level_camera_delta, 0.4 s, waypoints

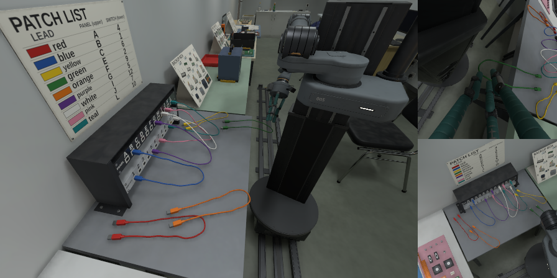R 334 566 859, -31 71 -63, -32 -70 -63, 24. Base. Camera 576, -1 63 77, 100 1 0

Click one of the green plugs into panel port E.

R484445493505510495506 B500500500
